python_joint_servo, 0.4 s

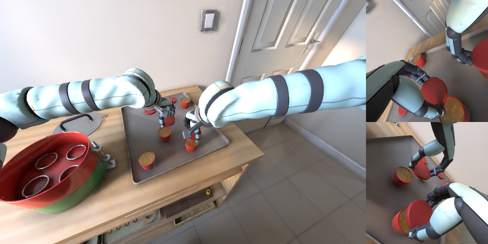R joints 122 51 -93 116 89 -68 93, 508 0 90, 0 -1 -100, 89 45 0, 53, tips 13 5 105, 19 70 105, 3 71 105. L joints 99 61 -69 111 90 -82 80, 568 94 93, 1 0 -100, -94 34 -1, 53, tips 12 -6 105, 18 -71 105, 3 -72 105. Torso joints 150. Base. Head 4 29. Camera 218 8 415, 72 6 -69, 7 -100 -2
right.servo_j([2.136, 0.893, -1.629, 2.016, 1.561, -1.193, 1.625])
right.gripper.move(0.053)
right.move_thumb(0.013, 0.005, 0.105)
right.move_index(0.019, 0.070, 0.105)
right.move_middle(0.003, 0.071, 0.105)
left.servo_j([1.724, 1.067, -1.208, 1.934, 1.578, -1.427, 1.403])
left.gripper.move(0.053)
left.move_thumb(0.012, -0.006, 0.105)
left.move_index(0.018, -0.071, 0.105)
left.move_middle(0.003, -0.072, 0.105)
torso.move(0.150)
base.move(0.000, 0.000, 0.000)
head.move(0.068, 0.504)

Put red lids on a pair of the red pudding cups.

right.servo_j([2.129, 0.881, -1.637, 2.021, 1.538, -1.202, 1.680])
right.gripper.move(0.038)
right.move_thumb(0.014, 0.022, 0.103)
right.move_index(0.018, 0.058, 0.104)
right.move_middle(0.003, 0.065, 0.105)
left.servo_j([1.692, 1.139, -1.208, 2.043, 1.568, -1.424, 1.440])
left.gripper.move(0.038)
left.move_thumb(0.014, -0.023, 0.103)
left.move_index(0.017, -0.061, 0.105)
left.move_middle(0.003, -0.065, 0.104)
head.move(0.068, 0.506)
